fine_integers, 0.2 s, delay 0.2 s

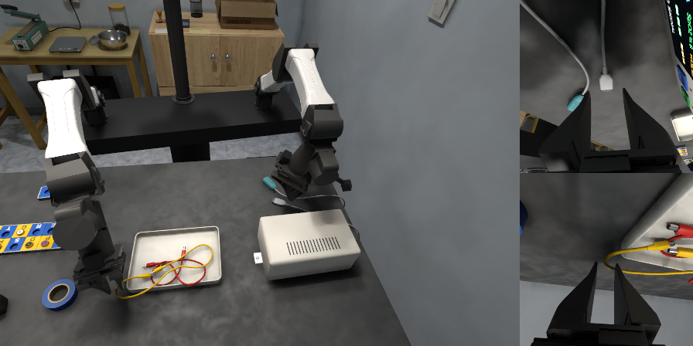R 666 -212 45, 59 9 -80, -14 99 1, 22. L 517 251 65, -18 -31 -93, 85 -52 0, 40. Camera 973 -33 657, -66 25 -71, 28 96 8
66639,-21171,4481,-1741,24944,704,2194,51706,25090,6493,25495,14280,-4683,4005

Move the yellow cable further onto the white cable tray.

67335,-21272,3246,-1728,24957,653,1593,51706,25113,6508,25492,14283,-4676,4005
